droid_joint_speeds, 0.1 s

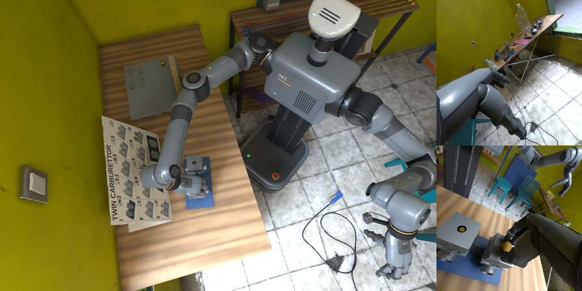R joints 83 35 -64 53 122 -96 -89, 627 -82 143, 0 0 -100, -60 80 0, 25, tips 17 26 124, 25 67 125, 6 68 124, -13 40 67. L joints -14 71 34 130 51 -104 64, 423 509 238, 1 0 -100, -64 -77 0, 96, tips 17 13 122, 29 -106 123, 6 -107 125, -18 -107 121. Torso joints 605. Base. Camera 710 148 1064, -27 -28 -92, -66 75 -3

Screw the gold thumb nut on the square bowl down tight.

[-0.23, 0.61, 0.00, 0.99, 0.00, 0.89, 1.24, 0.80, -0.002, -0.045, -0.008, -0.001, -0.015, 0.000, 0.000, -0.016, 0.000, 0.000, 0.000, 0.000, 0.00, 0.00, 0.01, 0.01, 0.00, -0.01, 0.00, 0.00, 0.000, 0.000, 0.000, 0.000, 0.000, 0.000, 0.000, 0.000, 0.000, 0.000, 0.000, 0.000, 0.000, 0.000, 0.000, 0.00]
